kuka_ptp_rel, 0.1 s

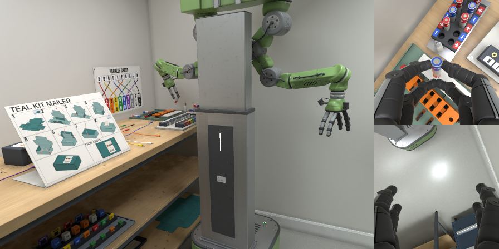R joints 98 -46 68 75 138 121 68, 39 -478 37, 0 0 -100, 89 -46 0, 126, tips 18 -74 147, 18 74 147, -18 74 147, -18 -74 147. L joints 77 -14 74 45 79 -138 25, 272 572 143, 39 -17 -91, -71 -68 -18, 11, tips 18 13 145, 18 -14 145, -18 -4 145, -18 5 145. Torso joints 815. Base. Camera -1335 -569 370, 82 54 -22, 54 -84 -5

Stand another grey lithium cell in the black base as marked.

L: PTP_REL {A1 0.67, A2 -3.84, A3 2.49, A4 -1.32, A5 4.24, A6 0.48, A7 2.99}
L: GRIP(0.3)
